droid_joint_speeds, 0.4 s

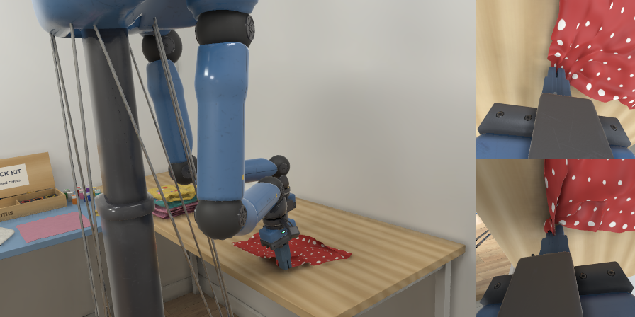R joints -43 -21 110 -6 -81 -56, 280 -60 825, 17 3 -99, 97 16 17, 3. L joints -4 -1 91 0 -89 -78, 425 189 813, 0 0 -100, -99 -13 0, 2. Torso joints 777. Base. Camera -304 -1041 1368, 42 88 -20, 89 -44 -7

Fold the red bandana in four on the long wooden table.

[0.00, 0.00, 0.00, 0.00, 0.00, 0.00, 0.94, 0.08, 0.08, -0.03, 0.00, -0.06, -0.08, 1.00, 0.000, 0.000, 0.000, 0.000]
